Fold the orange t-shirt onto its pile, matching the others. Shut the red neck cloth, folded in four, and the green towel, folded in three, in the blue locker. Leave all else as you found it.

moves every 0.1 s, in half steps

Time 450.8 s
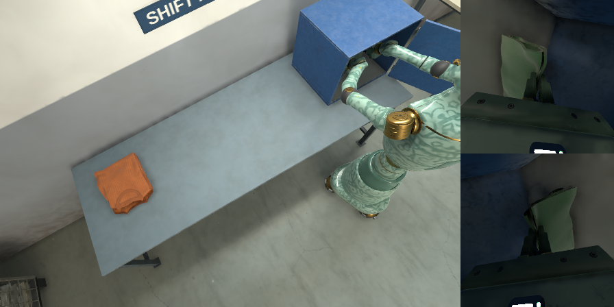C566 R683842578457562565530578445007e756799490 L641843555467563570470422555007e628792452

R498512504502500501500 L499510502
R498520504 L500518500503500499500
R501526498 L502522496
R509528484 L507524485502500501500
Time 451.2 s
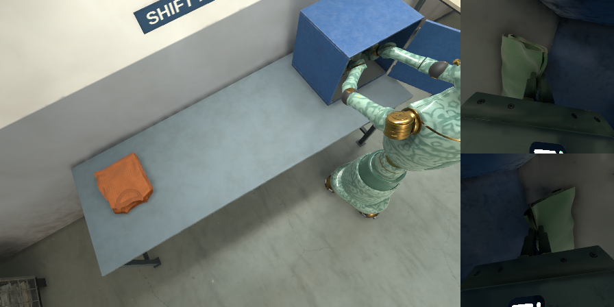C566 R683847578457562566530578446007e754799489 L641847555467562571469422554007e630794452

R515526472 L514524473
R518524469 L517524468
R518524469 L517524466
R517524468 L516524470
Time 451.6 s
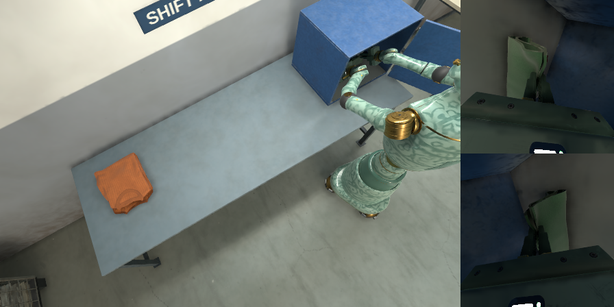C566 R687852572457562566530578446007e761805486 L645852548467562571470422554007e628798449

R516524470 L516524470
R516524470 L516524470
R518524471 L516524470
R515522472 L515524472
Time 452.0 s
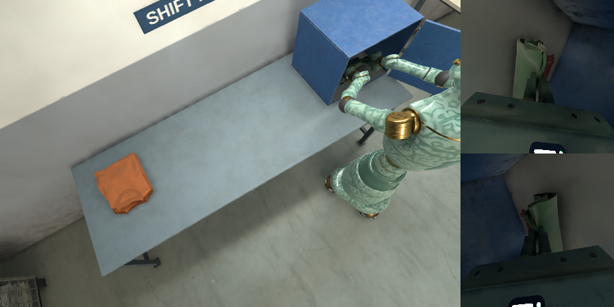C566 R690858565457562566530579446007e767811482 L648858542467562571469422554007e627802445

R515522476 L514520473e498510490
R511516481 L511516481
R507508485 L506510487
R503504493
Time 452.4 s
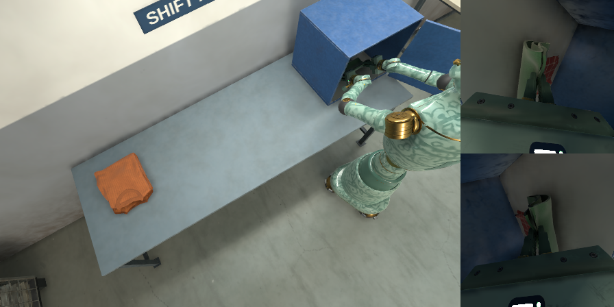C566 R692861562457562566530579446007e770814479 L651861539467562571469422554007e627804444

R501500498
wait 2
L501498498
hold
R502500496 L502500496
R505504494 L503504493
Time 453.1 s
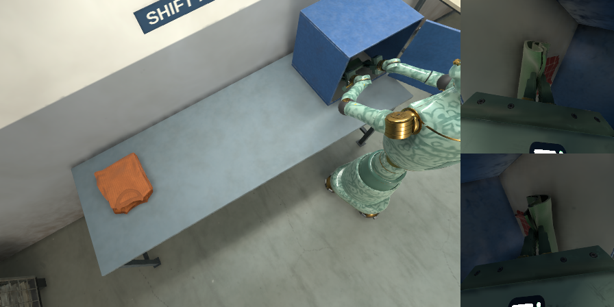C566 R692861561457562566530579446007e771814479 L651861538467562571469422554007e627805443

R508508488500498500500 L506508487
R510512483 L511514481
R513518477 L513518477
R514520473 L514520473499500502500
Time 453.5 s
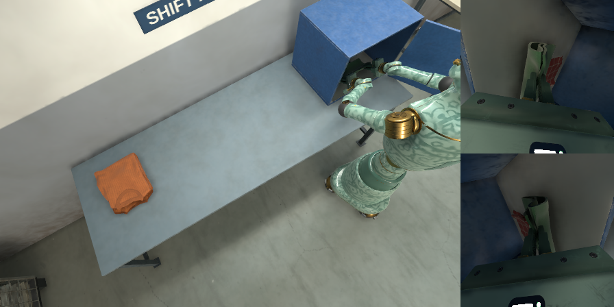C566 R695864557456562565530578446007e774816477 L653864534467562571470422554007e627807442

R514520473 L514520473
R516520474 L515522472
R514522473 L514522473
R514524473 L514522473
